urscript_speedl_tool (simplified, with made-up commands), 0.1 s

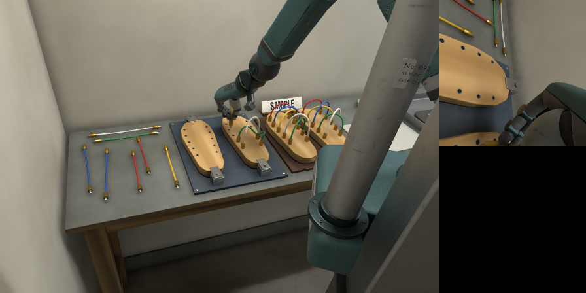R 64 539 850, 20 95 25, -88 6 47, 0, tips 15 37 125, 21 51 123, 4 52 123. Base. Camera 612, 4 61 79, 100 -6 0

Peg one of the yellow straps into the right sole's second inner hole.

speedl(in_tool([0.016, 0.014, 0.017, -0.02, 0.00, -0.05]), a=5)
rq_move(255)
set_thumb([0.000, 0.000, 0.000])
set_index([0.003, -0.014, -0.005])
set_middle([0.000, 0.000, 0.000])
set_base([0.000, 0.000, 0.00])
